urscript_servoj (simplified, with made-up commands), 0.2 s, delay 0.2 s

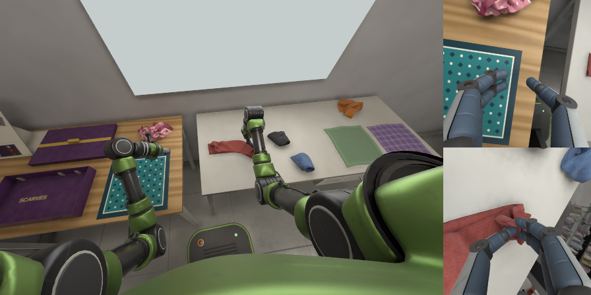R joints 4 20 89 5 -104 138, 531 -297 850, -43 -35 -83, -64 -53 55, 0, tips 0 -8 145, 12 5 147, -12 4 147. L joints 10 5 120 45 -105 92, 538 215 932, 39 1 -92, 1 -100 0, 30, tips 0 24 145, 12 -23 146, -12 -23 147. Torso joints 597. Base. Head -11 57. Camera 103 -13 1589, 53 -10 -84, -19 -98 0
right: servoj([0.0710, 0.3509, 1.5529, 0.0818, -1.8226, 2.4014])
right: rq_move(255)
right: set_thumb([0.000, -0.008, 0.145])
right: set_index([0.012, 0.005, 0.147])
right: set_middle([-0.012, 0.004, 0.147])
left: servoj([0.1716, 0.0958, 2.1008, 0.7819, -1.8304, 1.6140])
left: rq_move(195)
left: set_thumb([0.000, 0.024, 0.145])
left: set_index([0.012, -0.023, 0.146])
left: set_middle([-0.012, -0.023, 0.147])
set_torso([0.597])
set_base([0.000, 0.000, 0.0000])
set_head([-0.1883, 0.9955])

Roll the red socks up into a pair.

right: servoj([0.0231, 0.4071, 1.4043, 0.0014, -1.8085, 2.4205])
right: set_thumb([0.000, 0.017, 0.131])
right: set_index([0.012, -0.015, 0.136])
right: set_middle([-0.012, -0.017, 0.135])
left: servoj([0.1718, 0.0953, 2.1017, 0.7825, -1.8307, 1.6142])
left: set_index([0.012, -0.023, 0.147])
set_base([0.000, 0.000, 0.0002])
